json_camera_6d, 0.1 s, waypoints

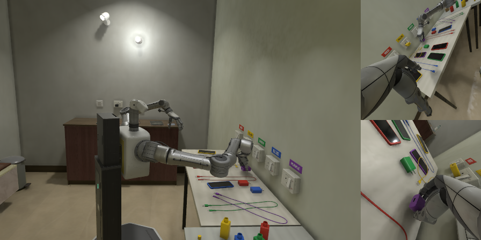R 454 337 1722, 30 92 24, -17 -20 97, 38, tips 14 22 134, 25 76 136, 6 76 135, -11 46 60. L -51 72 2143, 3 99 15, -85 -5 53, 104, tips 9 10 133, 25 -112 135, 6 -113 135, -11 -113 131. Base. Camera 690, 4 -98 -19
{"right": {"position": [0.454, 0.337, 1.722], "rotation": [-0.938, 0.334, -0.096, -0.169, -0.195, 0.966], "gripper": 0.038, "thumb": [0.014, 0.022, 0.134], "index": [0.025, 0.076, 0.136], "middle": [0.006, 0.076, 0.135], "ring": [-0.011, 0.046, 0.060]}, "left": {"position": [-0.051, 0.072, 2.143], "rotation": [-0.528, 0.145, -0.837, -0.849, -0.051, 0.527], "gripper": 0.104, "thumb": [0.009, 0.010, 0.133], "index": [0.025, -0.112, 0.135], "middle": [0.006, -0.113, 0.135], "ring": [-0.011, -0.113, 0.131]}, "base": [0.000, 0.000, 0.000]}

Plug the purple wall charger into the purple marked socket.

{"right": {"position": [0.457, 0.324, 1.643], "rotation": [-0.938, 0.332, -0.100, -0.174, -0.203, 0.963], "gripper": 0.023, "thumb": [0.016, 0.060, 0.121], "index": [0.023, 0.054, 0.129], "middle": [0.006, 0.058, 0.128], "ring": [-0.011, 0.046, 0.060]}, "left": {"position": [-0.051, 0.072, 2.142], "rotation": [-0.527, 0.146, -0.837, -0.849, -0.048, 0.527], "gripper": 0.104, "thumb": [0.009, 0.010, 0.133], "index": [0.025, -0.112, 0.135], "middle": [0.006, -0.113, 0.135], "ring": [-0.011, -0.113, 0.131]}, "base": [0.001, 0.000, 0.000]}
